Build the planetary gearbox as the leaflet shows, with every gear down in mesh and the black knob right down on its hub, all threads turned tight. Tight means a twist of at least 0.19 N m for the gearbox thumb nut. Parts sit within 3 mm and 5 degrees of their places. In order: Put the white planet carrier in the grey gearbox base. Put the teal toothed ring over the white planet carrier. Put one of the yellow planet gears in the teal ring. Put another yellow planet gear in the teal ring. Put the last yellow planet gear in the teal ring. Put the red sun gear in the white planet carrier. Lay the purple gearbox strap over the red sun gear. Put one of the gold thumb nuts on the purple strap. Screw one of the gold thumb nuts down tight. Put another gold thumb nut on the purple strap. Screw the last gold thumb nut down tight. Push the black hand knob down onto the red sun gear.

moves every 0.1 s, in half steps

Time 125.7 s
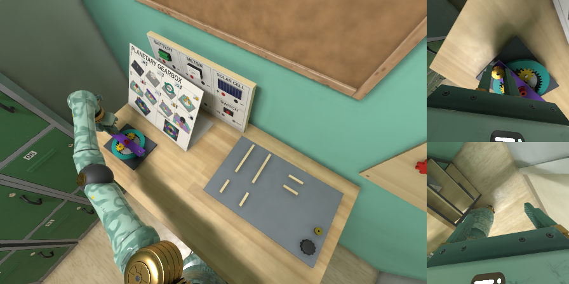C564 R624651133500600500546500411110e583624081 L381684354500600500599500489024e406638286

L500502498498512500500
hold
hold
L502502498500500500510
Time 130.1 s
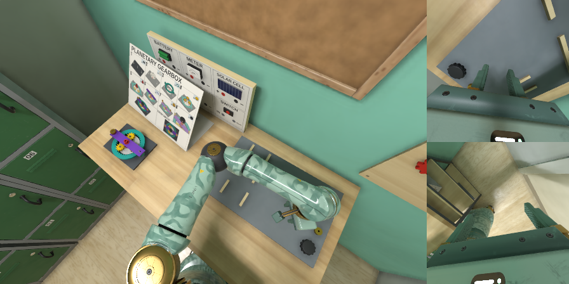C564 R624651133500600500546500411110e583624081 L560679263499600500490499600040e496633301

L603502448500468498500
L601504448500470498500e586502435
L593514454500472496500
L582528461500476496500
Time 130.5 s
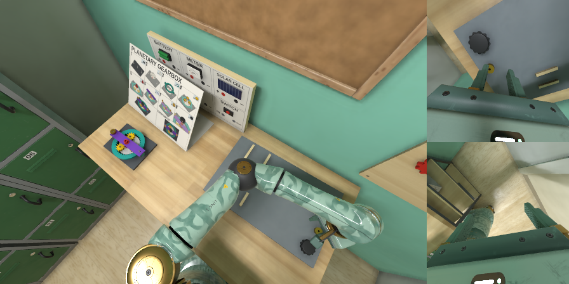C564 R624651133500600500546500411110e583624081 L579681253499600500472500596040e516633287

L549536479500484498500
L518534493
L500522502
L498508504
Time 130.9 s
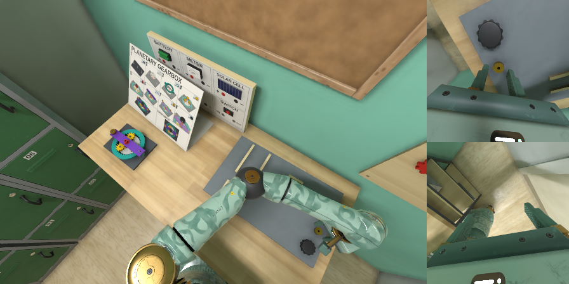C564 R624651133500600500546500411110e583624081 L585687250499600500465500594040e520636282

hold
hold
hold
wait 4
L496502498
